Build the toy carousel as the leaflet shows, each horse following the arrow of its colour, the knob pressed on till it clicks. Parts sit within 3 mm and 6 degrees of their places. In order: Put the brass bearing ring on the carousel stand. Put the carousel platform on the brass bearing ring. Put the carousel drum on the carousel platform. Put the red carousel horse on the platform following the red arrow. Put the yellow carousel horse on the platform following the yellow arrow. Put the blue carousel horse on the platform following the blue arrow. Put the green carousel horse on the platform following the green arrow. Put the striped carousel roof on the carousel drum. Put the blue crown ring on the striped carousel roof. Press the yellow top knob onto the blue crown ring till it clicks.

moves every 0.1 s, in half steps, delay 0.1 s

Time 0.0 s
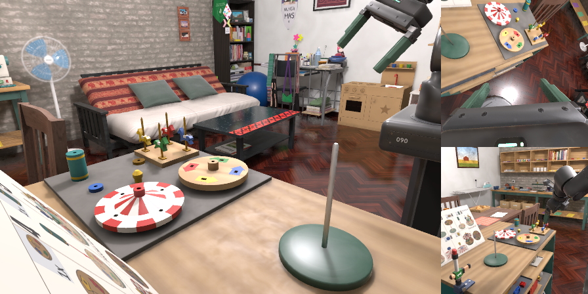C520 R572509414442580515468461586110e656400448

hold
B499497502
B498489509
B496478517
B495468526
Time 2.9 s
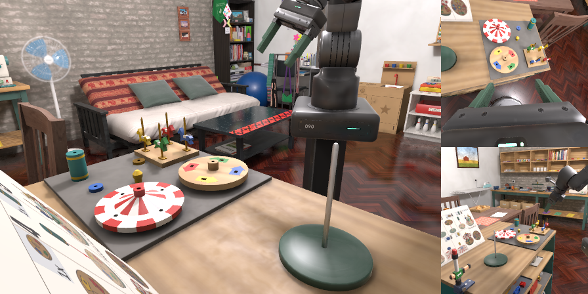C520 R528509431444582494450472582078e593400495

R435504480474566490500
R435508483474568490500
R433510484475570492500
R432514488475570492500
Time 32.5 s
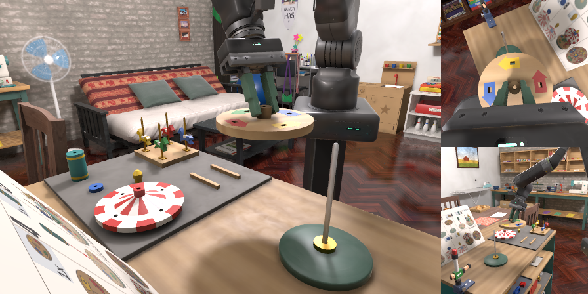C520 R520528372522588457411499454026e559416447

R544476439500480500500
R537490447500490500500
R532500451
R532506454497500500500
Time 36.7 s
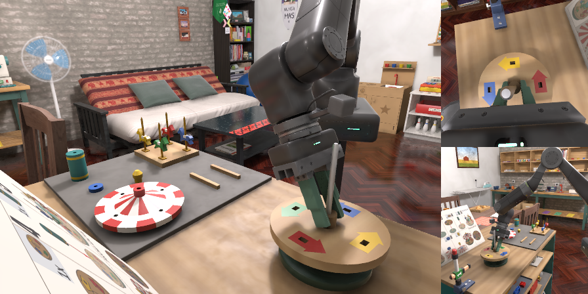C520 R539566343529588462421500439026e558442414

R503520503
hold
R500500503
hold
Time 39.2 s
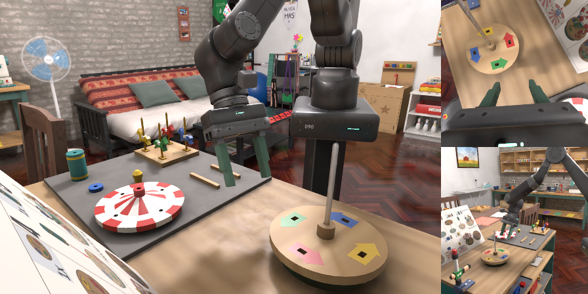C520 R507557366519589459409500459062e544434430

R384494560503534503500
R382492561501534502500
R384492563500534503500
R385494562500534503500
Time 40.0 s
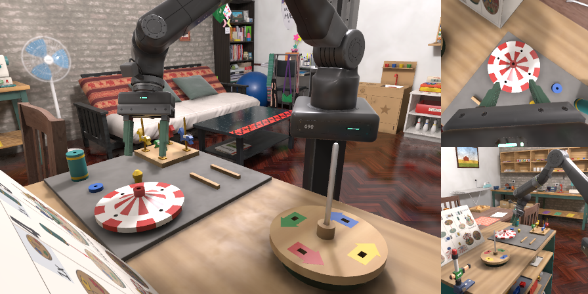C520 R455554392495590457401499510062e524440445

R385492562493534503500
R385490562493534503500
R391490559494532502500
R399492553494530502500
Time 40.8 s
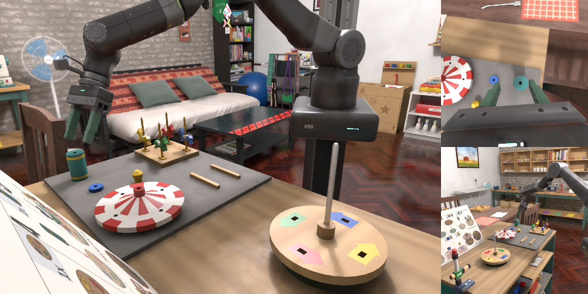C520 R410553415474586456414500552062e505455457

R500510500
hold
hold
hold
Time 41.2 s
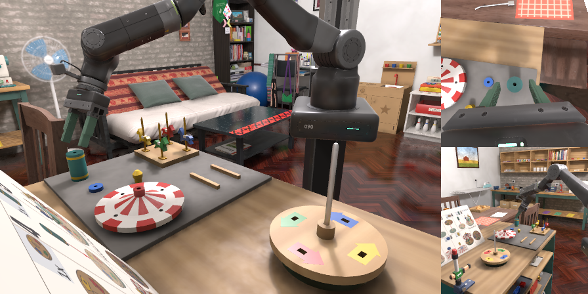C520 R408555416473586457416500553062e504457457

hold
hold
R504496499
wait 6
R500514500
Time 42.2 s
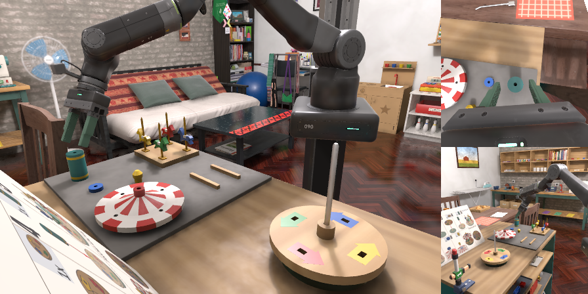C520 R408555416473586457415500553062e504457457

R499530498
R499534498
R499528498498500501500
R499522498
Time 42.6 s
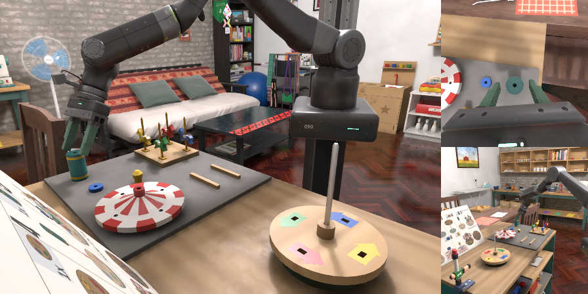C520 R407562415472586457415500553062e502462456

R499520498
R500510497
hold
hold
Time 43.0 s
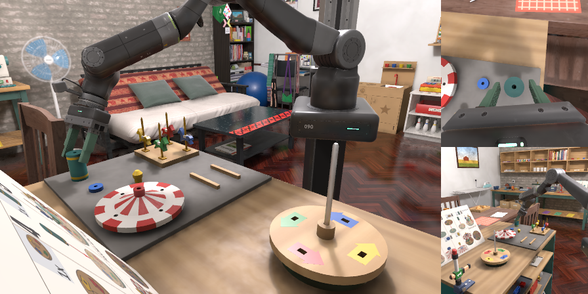C520 R407565414472586456415500553062e501464456

R501496502500500500470
hold
hold
hold
hold
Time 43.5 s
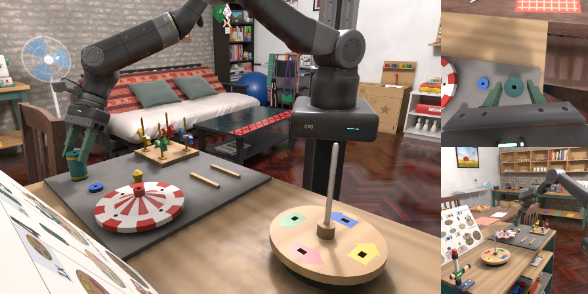C520 R407565414472586456415500553043e501464456

hold
hold
R503500500500500500493
R503500500500500500504
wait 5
R503490500
R504478502
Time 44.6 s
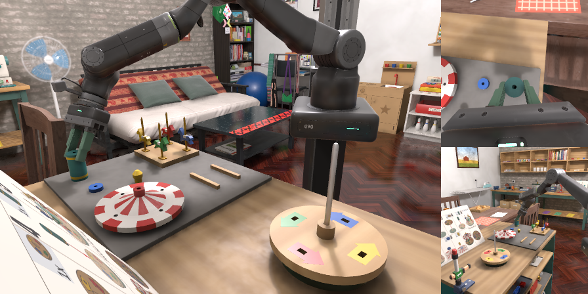C520 R407565414472586456415500553037e501464456

R509460498
R518450493500498500500
R539452479500494500500
R565458466500490500500
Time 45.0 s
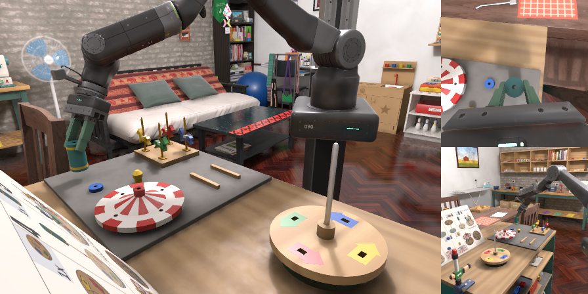C520 R410557413473586456415500553037e503459456

R588458453500486500500
R603458446500484500500
R612458441500484500500
R615458438500484500500
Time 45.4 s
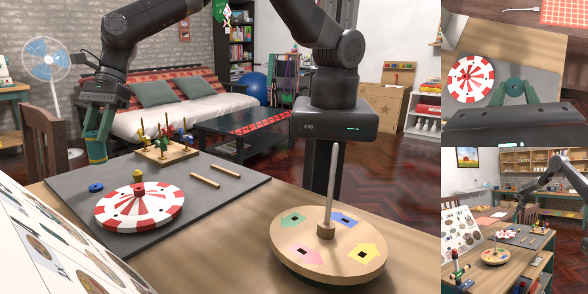C520 R429548402477586454410500544037e514445452

R615458438499484498500
R615458438499484498500
R616458440500482500500
R616456440502482499500
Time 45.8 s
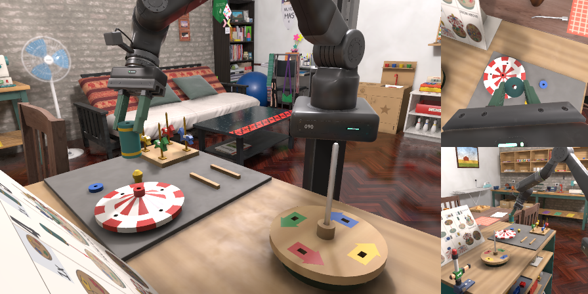C520 R454540389483585451405500532037e529432449

R615456438500484497500
R616458437499484498500
R616458440500484500500
R616458440500482500500
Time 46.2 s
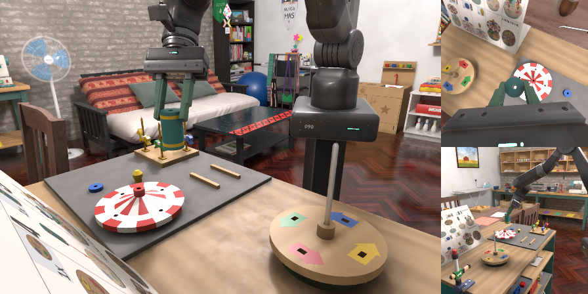C520 R479531375490586449402500520037e544423446

R615458438500482500500
R615458438500484500500
R616458440499484498500
R613458443499484498500
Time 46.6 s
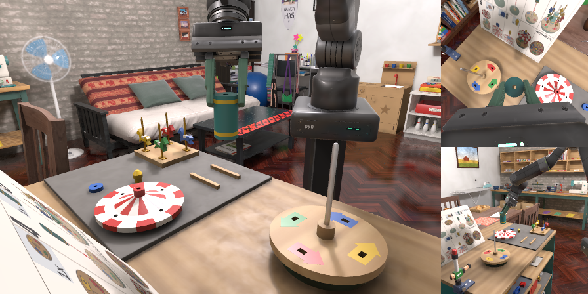C520 R507521360497586449400500506037e562416445

R603464446500484500500
R592472452500486500500
R577484461499492498500
R563494467499496498500
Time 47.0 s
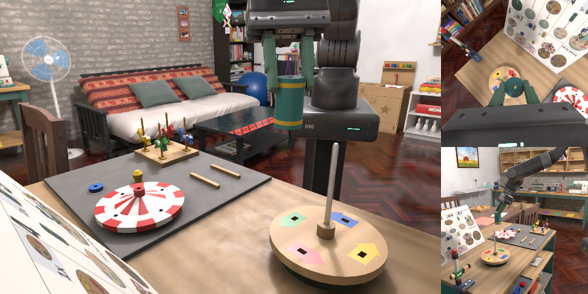C520 R527515349501586449400500497037e571414444

R553504473
R545510476
R533510484
R522506490
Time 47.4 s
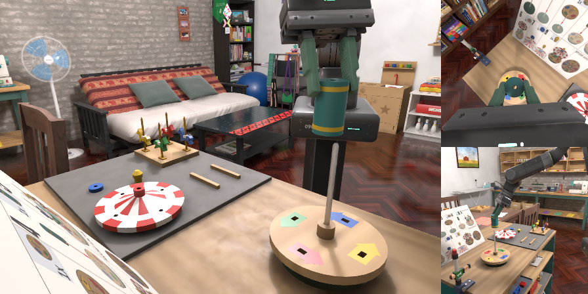C520 R536516344502586449400500496037e574414441

R512502496
hold
hold
hold
hold
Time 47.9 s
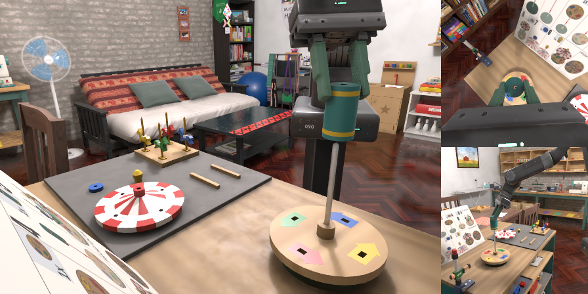C520 R538517343502586449400500496037e575415440

hold
R498498504
hold
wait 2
R501504502
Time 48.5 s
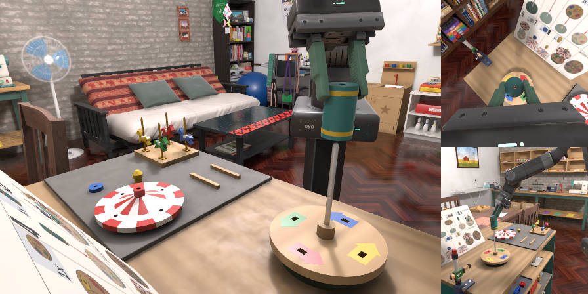C520 R538517343502586449400500496037e575415440

R503510500498500501500
R503512500
R501510502
R501508502
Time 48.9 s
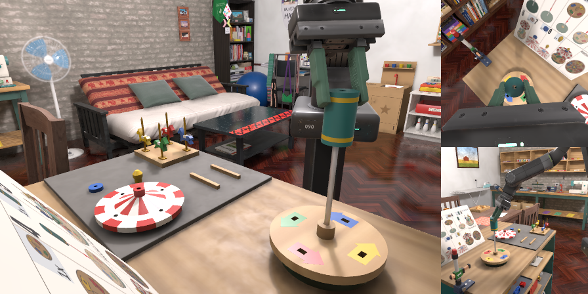C520 R538520343502585448400500496037e575415440

R501508502
R501506502
hold
hold
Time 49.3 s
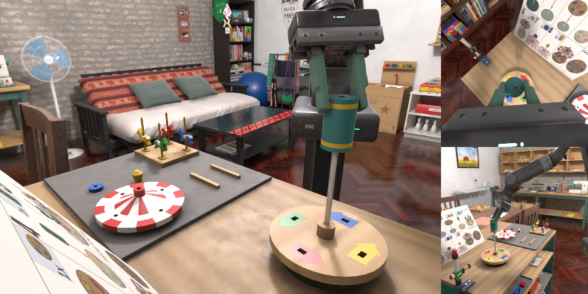C520 R538521342502585448400500496037e575416439

hold
R500518503
R500540503
R501554502
R501554502
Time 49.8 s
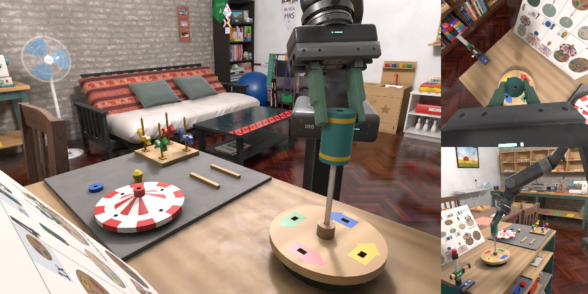C520 R538527343502585448400500496037e574417436

R501556502
R501556502
R501558502
R501556502
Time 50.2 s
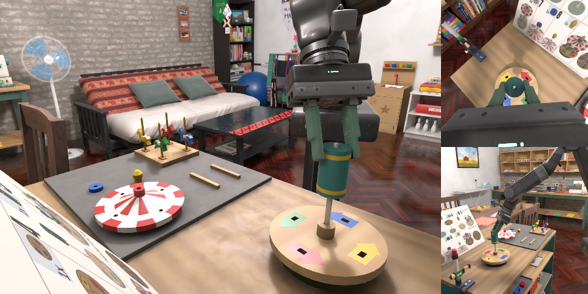C520 R538540343502585448400500496037e572422430

R501548502
R501540502
R501528502
R501518502
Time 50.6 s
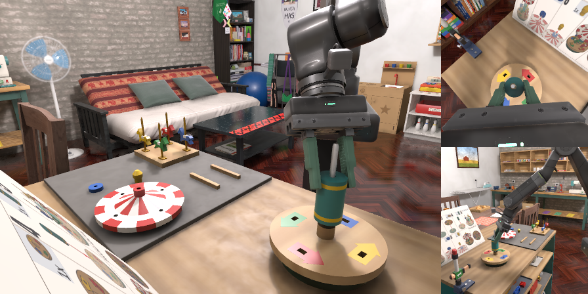C520 R538551342502585448400500496037e569428423

R501508502
hold
hold
R501498502500500500519
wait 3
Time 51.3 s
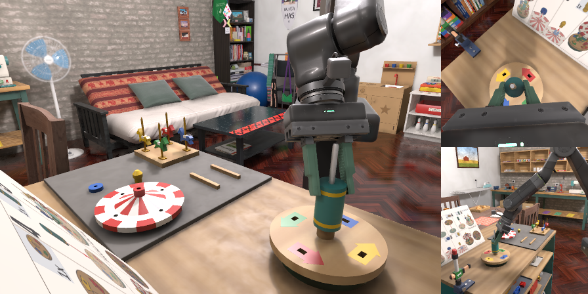C520 R538552343502585448400500496037e569429423

hold
hold
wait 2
R499488508
R500476516
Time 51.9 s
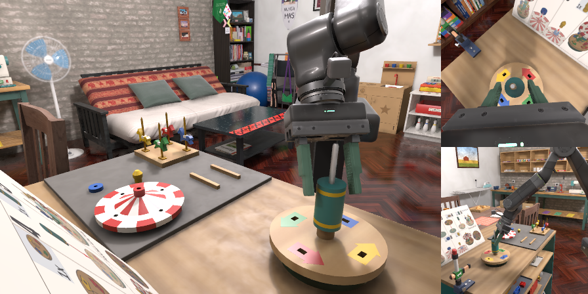C520 R538552343502586448400500496056e569428423

R497462528
R493452539500496503470
R478454559500478513500
R461464575502458524500
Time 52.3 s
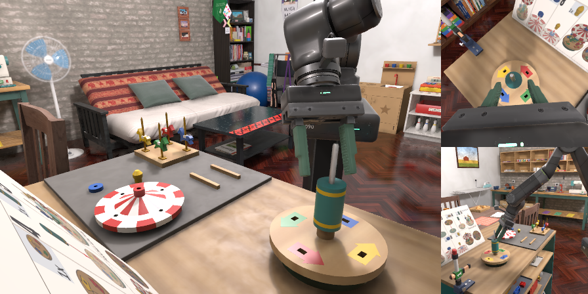C520 R537544349502585448400498493056e569421432

R443476592502442532500
R433482602502432537500
R428482609501428540500
R427482610503426542500
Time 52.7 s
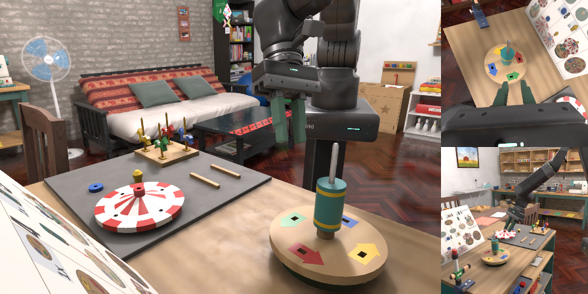C520 R526539367503586449413478457026e564417442

R427484613503426542500
R425484611501424540500
R427484610501424540500
R427484610500424541500
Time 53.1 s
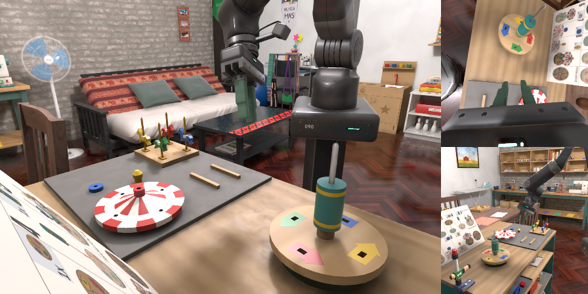C520 R509535391504587452459457419026e557413455

R427484613500424538500
R427482613500424538500
R425484611500424538500
R427484610501424540500
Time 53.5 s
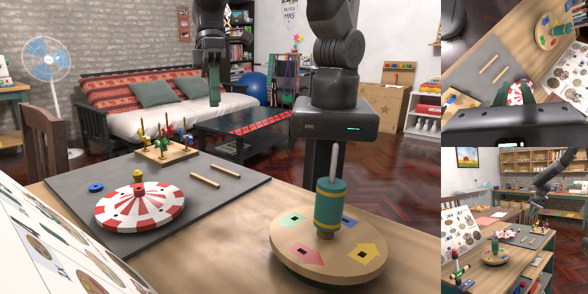C520 R493532415505588453522453414026e551412466

R427484610500424538500
R427482610499422537500
R425484611500422536500
R427484610500424536500
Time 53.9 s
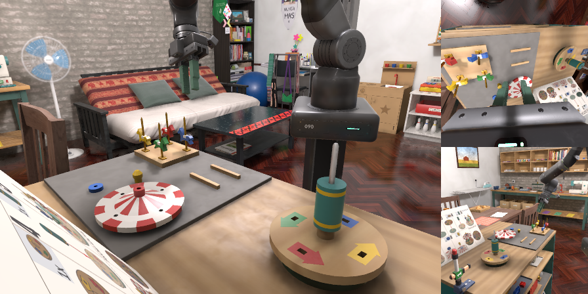C520 R477528439507589455576467445026e543413475

R430484605499426534500
R434488600498428532500
R447504581500438528500
R461524557500454523500
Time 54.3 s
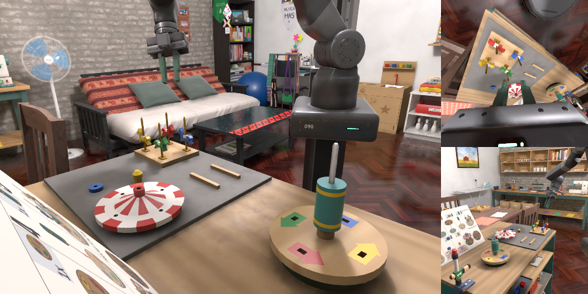C520 R461525462508590458599489496026e533418484

R477544529500474513500
R492556509
R499556498
R502552496
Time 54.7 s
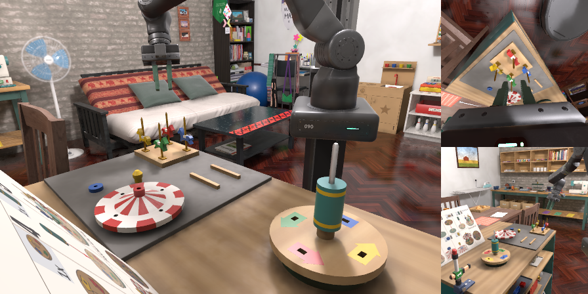C520 R455534470508591459598499518026e525423486

R505540496
R505526496
R503512497
hold
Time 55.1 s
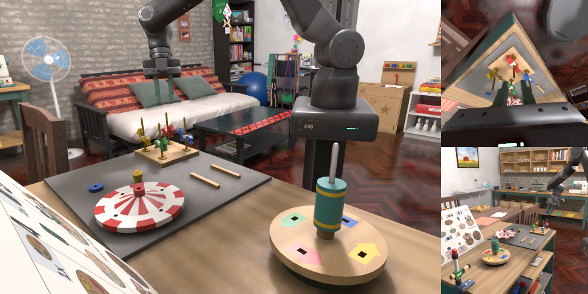C520 R455543469508591460598500518026e521427486

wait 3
R502498499
R503498497
hold
hold
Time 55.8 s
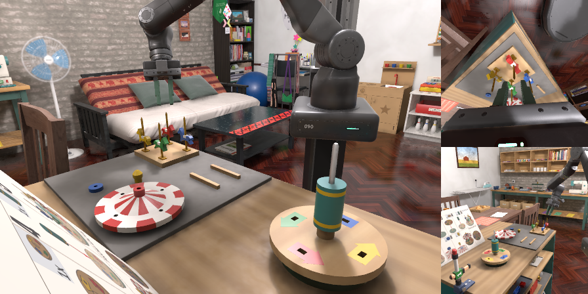C520 R455543469508591460598500518026e521427485

hold
R502514496
R504530492501500502500
R502536490
R504530492
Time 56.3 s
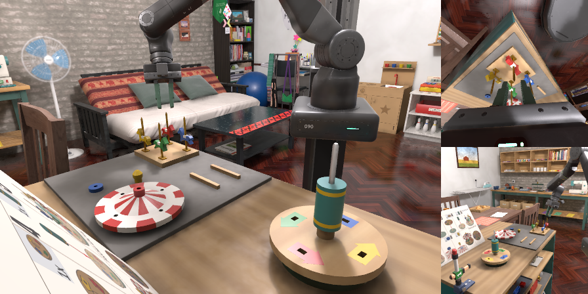C520 R456547468507591460598500518026e519428485

R503526495
R505520496
R503512497
hold
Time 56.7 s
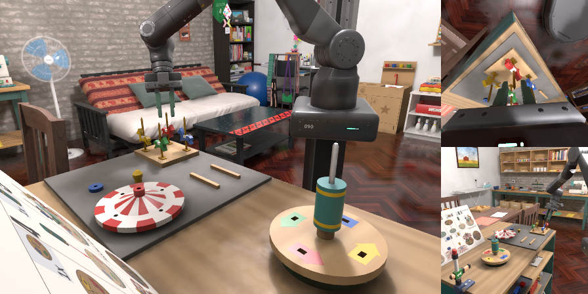C520 R456553467507591460598500518026e516431483

hold
R501498502500500500474
hold
hold
R502498499
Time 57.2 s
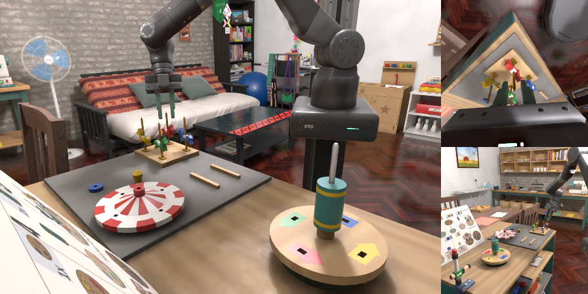C520 R456553467507591460598500518026e516432483

hold
hold
R503498500
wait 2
R501490502
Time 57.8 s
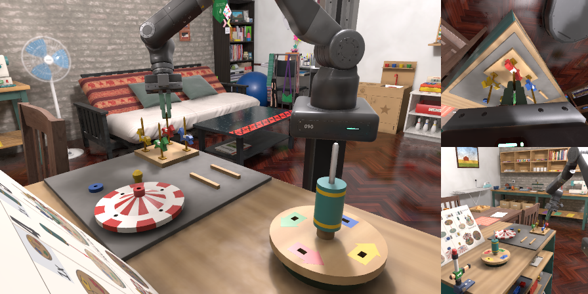C520 R456553467507591460598500518005e516432483

R501480502
R503468500
R502460499
R502454499
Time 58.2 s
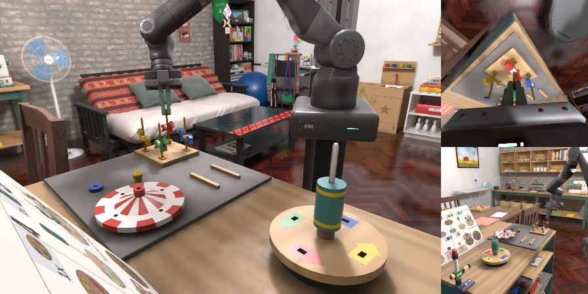C520 R456549467507591460598500518005e518430484

R502454499
R505454496
R507456492
R513460474
